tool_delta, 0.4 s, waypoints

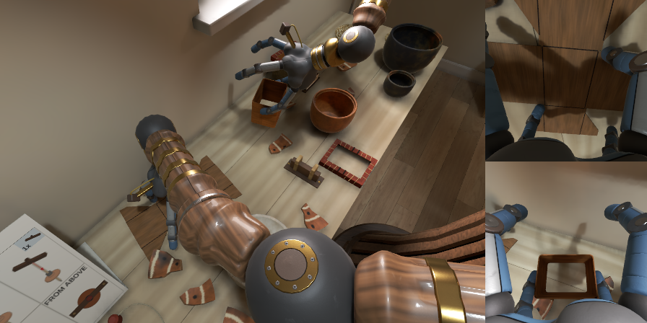R 46 531 655, -77 57 28, 62 59 52, 170, tips 0 -95 179, 94 0 179, 0 95 179, -95 -1 179. L -188 702 337, 0 100 -5, -100 0 2, 144, tips 0 88 178, 142 0 160, 2 -75 178, -142 0 160. Base. Camera 720, -1 83 55, 100 2 0

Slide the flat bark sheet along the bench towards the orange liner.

R499500500500500500486i501500500m496493501r506504502 L480480499500500501497t500496501i499500500m498499501r500500500 B500500500
